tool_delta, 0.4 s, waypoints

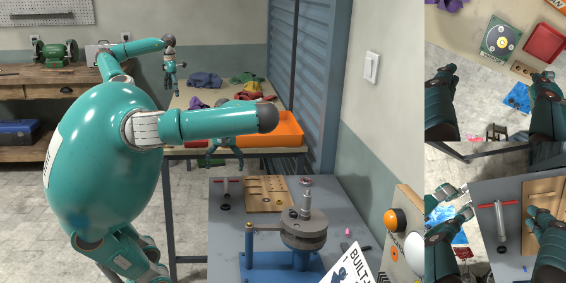R 31 646 1308, -1 100 1, 100 1 -9, 109, tips 0 -63 145, 12 62 146, -12 62 146. L -208 473 1809, 1 100 0, 39 0 -92, 126, tips 0 75 145, 12 -74 147, -12 -74 147. Base. Camera 726, -1 38 92, 100 2 0

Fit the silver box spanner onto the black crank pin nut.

R498501554500500502501t500500500i500500500m500500500 L500500500 B500500500
